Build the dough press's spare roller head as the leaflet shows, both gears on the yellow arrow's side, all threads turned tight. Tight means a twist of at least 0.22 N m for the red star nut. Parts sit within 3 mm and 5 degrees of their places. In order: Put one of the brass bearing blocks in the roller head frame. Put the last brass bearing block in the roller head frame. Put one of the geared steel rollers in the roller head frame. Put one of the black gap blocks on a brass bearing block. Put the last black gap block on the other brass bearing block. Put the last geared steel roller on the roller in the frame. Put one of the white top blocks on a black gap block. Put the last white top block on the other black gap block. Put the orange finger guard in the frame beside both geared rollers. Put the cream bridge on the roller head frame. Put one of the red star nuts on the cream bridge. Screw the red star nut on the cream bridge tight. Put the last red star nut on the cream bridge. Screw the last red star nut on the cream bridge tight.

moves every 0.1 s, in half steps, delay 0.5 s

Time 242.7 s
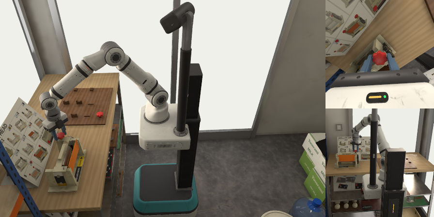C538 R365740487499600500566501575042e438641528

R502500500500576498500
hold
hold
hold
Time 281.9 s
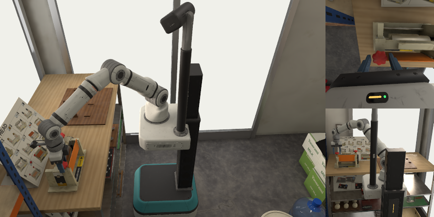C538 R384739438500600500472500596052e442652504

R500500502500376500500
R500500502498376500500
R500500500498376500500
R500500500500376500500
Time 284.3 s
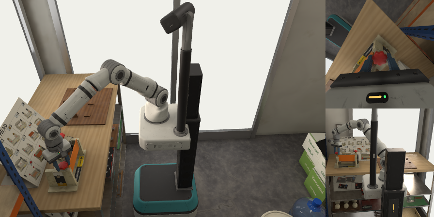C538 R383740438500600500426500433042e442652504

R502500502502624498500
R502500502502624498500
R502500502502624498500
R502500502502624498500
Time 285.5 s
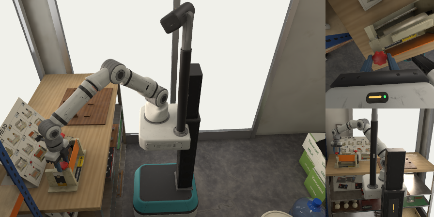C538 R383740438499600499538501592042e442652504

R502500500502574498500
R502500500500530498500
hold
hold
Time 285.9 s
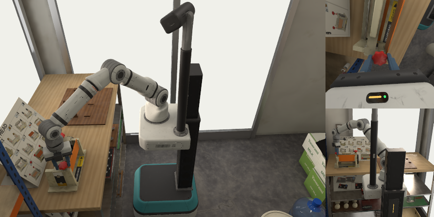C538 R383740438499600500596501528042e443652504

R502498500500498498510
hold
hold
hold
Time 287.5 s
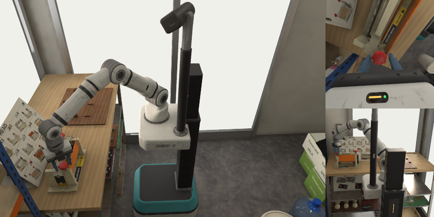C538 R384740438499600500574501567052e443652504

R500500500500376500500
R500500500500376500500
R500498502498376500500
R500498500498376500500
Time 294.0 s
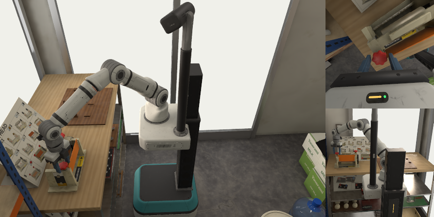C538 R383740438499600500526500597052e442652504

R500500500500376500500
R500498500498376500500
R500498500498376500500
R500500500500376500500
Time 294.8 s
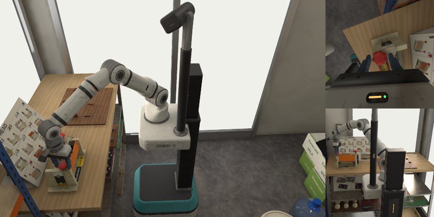C538 R384740438500600499400500504052e442652504

R500500500498376500500
R500500500498376500500
R500498500500384500486
R500498500500424500500
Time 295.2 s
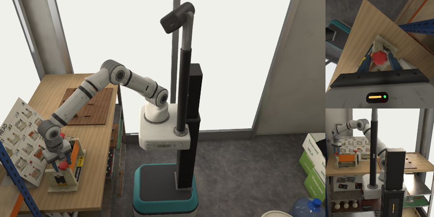C538 R384740438500600500434500425052e442652504

hold
hold
hold
hold
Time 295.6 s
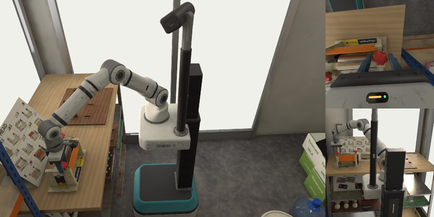C538 R384740438500600500507500400052e442652504

R500500500500508500494
R500500500500550500500
R500500500500596500500
R500500500500620500500
R500500500502624500500
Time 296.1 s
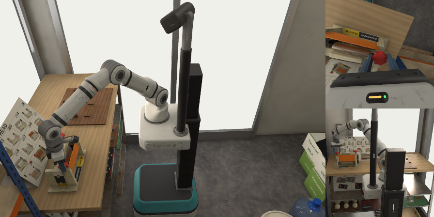C538 R384740438500600501539501408042e442652503

R500500500502624500500
R500500502502624500500
R500500502502624500500
R500500502502624500500
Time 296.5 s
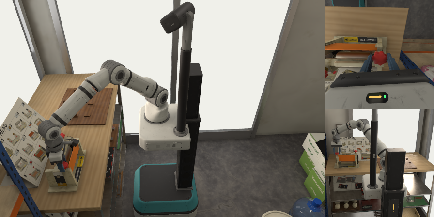C538 R384740438500600500506500400042e442652503

R500500502502624498500
R500500502502624498500
R502500502502624498500
R502500502502620498500
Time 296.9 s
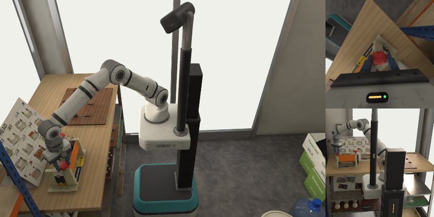C538 R384740438500600499426500433042e442652504

R502500502502592498500
R502500502502560498500
R502500502502544498500
R502500502502542498500
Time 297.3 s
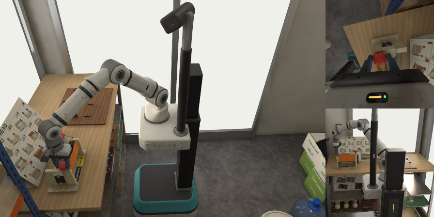C538 R383740438500600499401500516042e442652504

R502500502500542498500
R502500502500546498500
R502500502500574498500
R502500502502604498500
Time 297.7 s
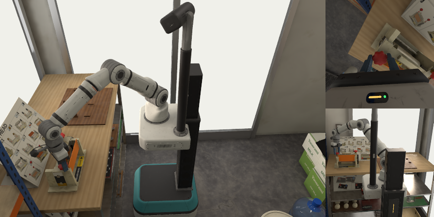C538 R383740438499600499433500574042e442652504

R502500502502620498500
R502500502502624500500
R502500500502624500500
R502500500502624500500
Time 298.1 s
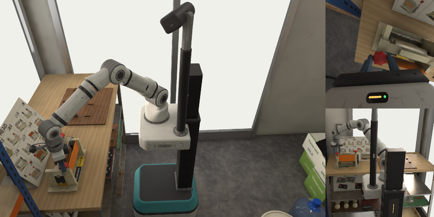C538 R383740438499600499459500591042e442652504

R502500500502624500500
R502500500502624498500
R502500500502624498500
R502500500502616498500
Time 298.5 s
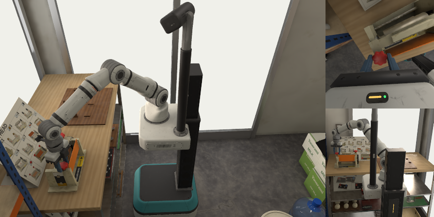C538 R383740438499600499538501592042e442652504

R502500500502574498500
R502500500500530498500
hold
hold
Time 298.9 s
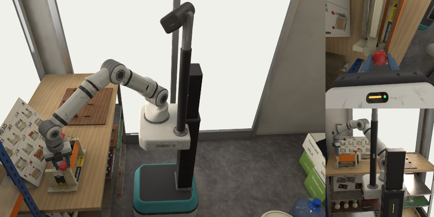C538 R383740438499600500596501528042e442652504

R502500500500500498510
hold
hold
hold
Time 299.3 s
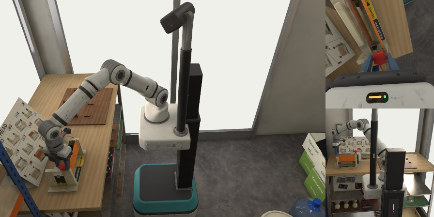C538 R383740438499600500596501473042e442652504

R498498500500492500500
R498498500500450500500
R500500500500404500500
R502500500498380500500
R502500500498376500500
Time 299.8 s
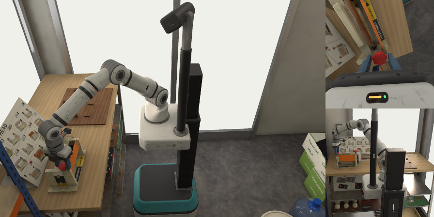C538 R384740438500600500596501473052e442652503

R500498500500376500500
R500500500500376500500
R500500500500376498500
R500500502500376498500
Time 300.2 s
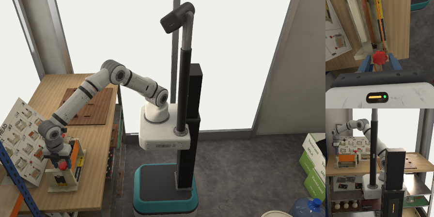C538 R383740438499600500600501507052e442652503

R500500500498376500500
R500500500498376500500
R500498500500376500500
R500498500500376500500
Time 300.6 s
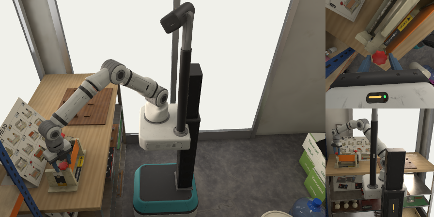C538 R384740438499600500557501582052e443652504

R500500500500376500500
R500500500498376500500
R500500500498376500500
R500500500500376500500
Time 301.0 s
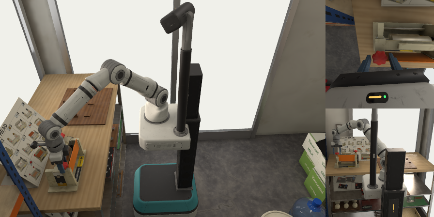C538 R384740438500600499471501596052e442652504

R500500502500376500500
R502500500500376500500
R502500500500376500500
R500500500500376500500
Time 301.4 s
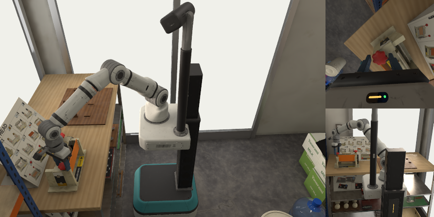C538 R384740438500600499407500537052e442652504

R500500500498376500500
R500498502498376500500
R500498502498376500500
R500500500500384500486
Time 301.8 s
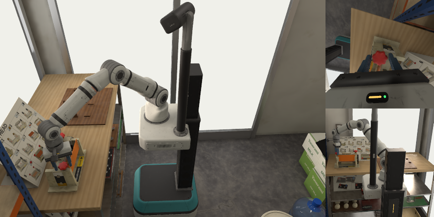C538 R384740438500600500413500451052e442652504

R500500500500426500500
R500500500500472500500
hold
R500500500500500500500
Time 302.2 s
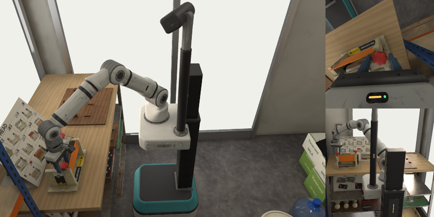C538 R384740438500600500484500401052e442652504

hold
R500500500500508500494
R500500500500550500500
R500500500500596500500
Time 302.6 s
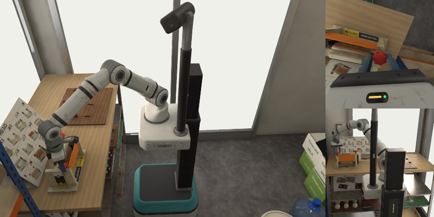C538 R384740438500600500539500408043e442652503

R500500500500620500500
R500500500502624500500
R500500500502624500500
R500500502502624500500
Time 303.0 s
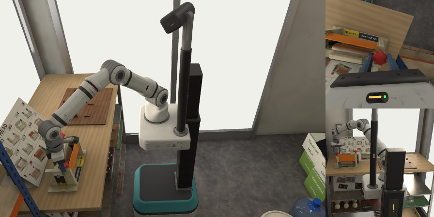C538 R384740438500600500534500406042e442652503

R500500502502624500500
R500500502502624500500
R500500502502624498500
R500500502502624498500
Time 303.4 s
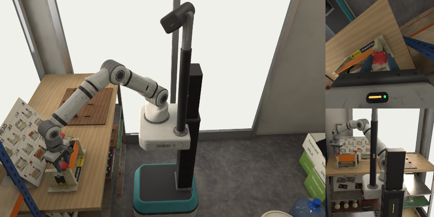C538 R384740438500600500452500412042e442652504

R502500502502624498500
R502500502502624498500
R502500502502624498500
R502500502502624498500
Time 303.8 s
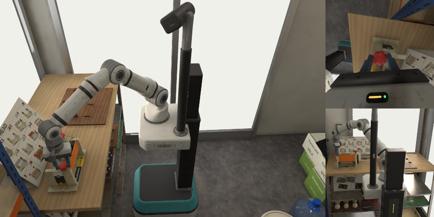C538 R383740438500600499401500483042e442652504

R502500502502624498500
R502500502500624498500
R502500502500624498500
R502500502500624498500
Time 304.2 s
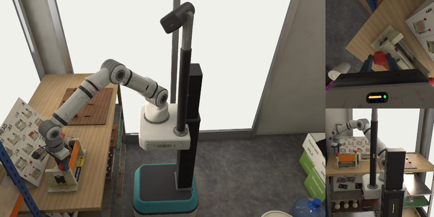C538 R383740438499600499425500566042e442652504

R502500500500624498500
R502500500502620498500
R500500500500460500500
hold
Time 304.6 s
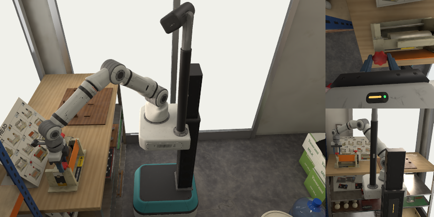C538 R383740438499600499505501600042e442652504

hold
hold
hold
hold
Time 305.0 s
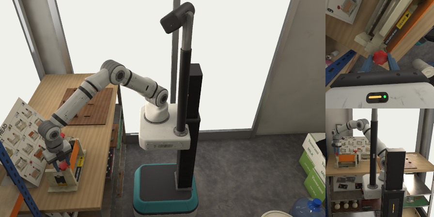C538 R383740438500600500575500567042e442652503

R500500504500498502490
hold
hold
hold
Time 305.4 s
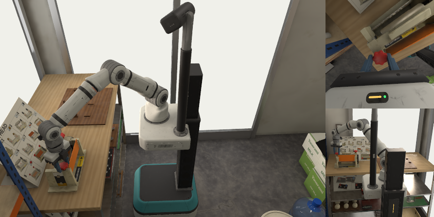C538 R383740438500600500542500591041e442652503

R500500504500502500500
R500500504500512500500
R500500504500522502500
R500500504500526502500
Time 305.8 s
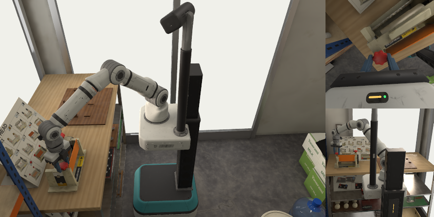C538 R383740438499600500542500591041e442652504

R500500504500526502500
R500500504500526502500
R500500504500524500500
R500500504500516500500
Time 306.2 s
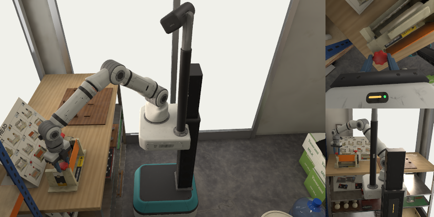C538 R383740438499600500546500589041e442652503

hold
hold
hold
hold
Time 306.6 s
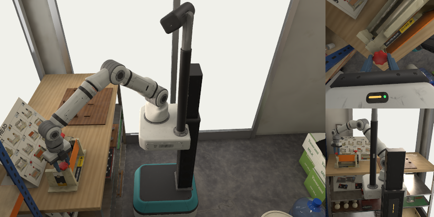C538 R383740438499600500561501579041e442652504

R500498502500500500500
hold
hold
hold
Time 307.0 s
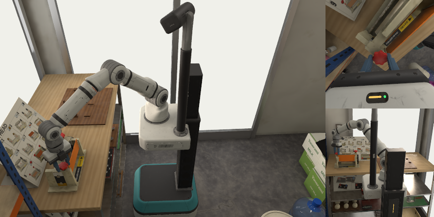C538 R383740438499600500564501577041e442652504

R500498502500500500514
hold
hold
R500500500
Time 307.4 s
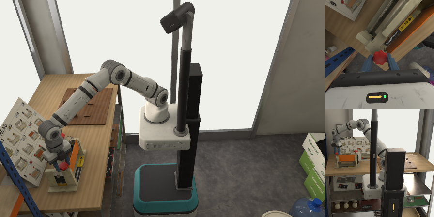C538 R383740438499600500564501577041e442652504

hold
hold
hold
hold
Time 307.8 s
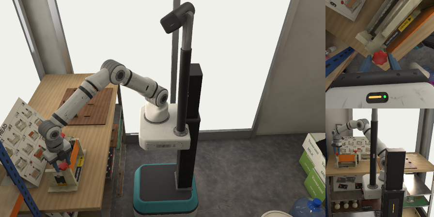C538 R383740438499600500564501577053e442652504

hold
R502476504498500502500
R503454510496498504500
R512450531489490513500
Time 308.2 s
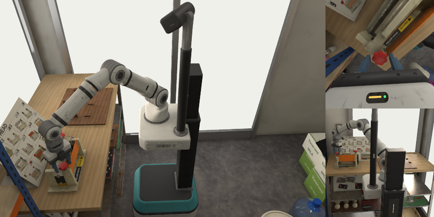C538 R383740438499600500564501577055e442652504

R522464552480482521500
R533468569474476530500
R536464581471472538500
R543460593475468540500
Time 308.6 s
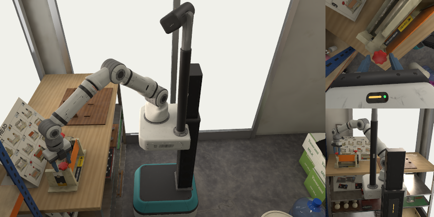C538 R383738438498600499564502577055e443651504

R549458606481468539500
R554460612496468528500
R556462614511470517500
R553468606518472507500
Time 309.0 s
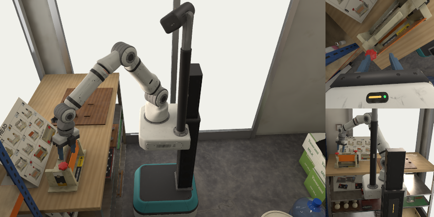C538 R388730449483597483551524583055e454637518

R547472596520476501500
R539478577518482501500
R528484554512488501500
R514492529
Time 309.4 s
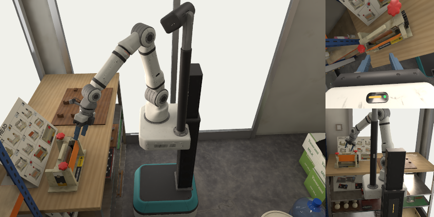C538 R397722469466588467525542587055e475624543

R503496510
R500500500502500498500
hold
R500500500
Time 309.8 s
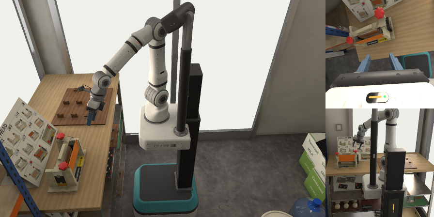C538 R408716490467590473506531595055e490622558

hold
hold
hold
hold
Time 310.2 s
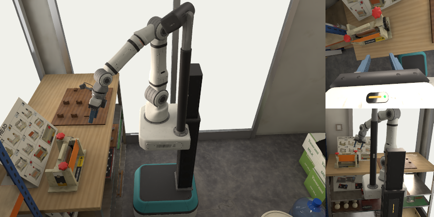C538 R409715492468591474505529595055e493622560

hold
hold
hold
hold
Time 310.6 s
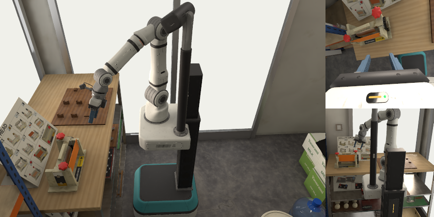C538 R409715492468591474505529596055e493622560

hold
hold
hold
hold
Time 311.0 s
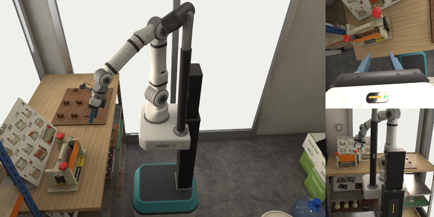C538 R409715492468591474505529596055e493622560

hold
hold
hold
hold
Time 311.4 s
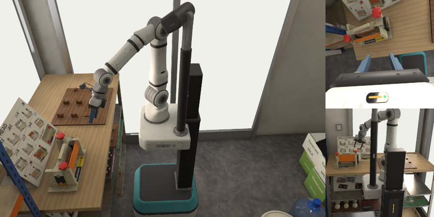C538 R409715492468591474505529596055e493622560

hold
hold
hold
hold
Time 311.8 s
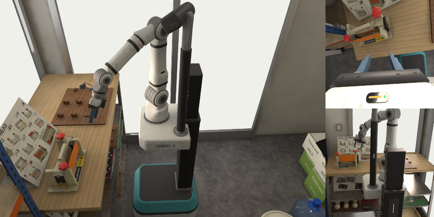C538 R409715492468591474505529596055e493622560

hold
hold
hold
hold
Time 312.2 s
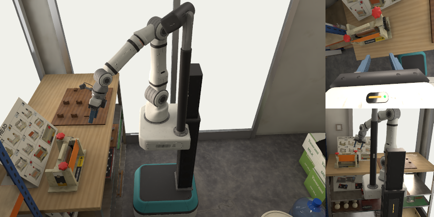C538 R409715492468591474505529596055e493622560

hold
hold
hold
hold
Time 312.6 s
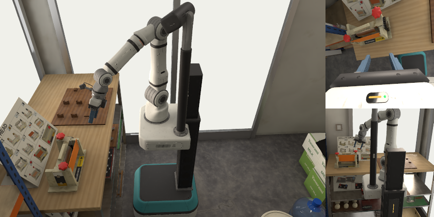C538 R409715492468591474505529596055e493622560

hold
hold
hold
hold
